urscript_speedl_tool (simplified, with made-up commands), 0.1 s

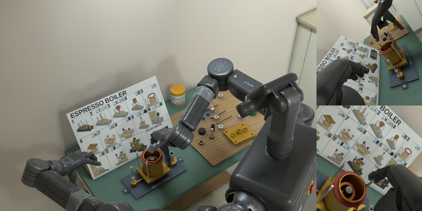R -51 1113 990, -4 100 8, -48 -9 87, 96, tips 15 -12 123, 24 105 125, 6 106 125, -10 40 66, -21 39 59. L -319 1073 856, 19 96 21, -61 28 -74, 96, tips 15 12 123, 21 -106 124, 4 -106 125, -13 -107 122, -28 -104 102. Base. Camera 1281, -4 66 75, 100 6 0

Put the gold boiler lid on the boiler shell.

right: speedl(in_tool([-0.236, 0.020, 0.047, 0.12, 0.01, 0.03]), a=5)
right: rq_move(0)
right: set_thumb([0.000, 0.000, 0.000])
right: set_index([0.000, 0.000, 0.000])
right: set_middle([0.000, 0.000, 0.000])
right: set_ring([0.000, 0.000, 0.000])
right: set_little([0.000, 0.000, 0.000])
left: speedl(in_tool([0.000, -0.008, 0.000, 0.00, 0.00, 0.00]), a=5)
left: rq_move(0)
left: set_thumb([0.000, 0.000, 0.000])
left: set_index([0.000, 0.000, 0.000])
left: set_middle([0.000, 0.000, 0.000])
left: set_ring([0.000, 0.000, 0.000])
left: set_little([0.000, 0.000, 0.000])
set_base([0.000, 0.000, 0.00])
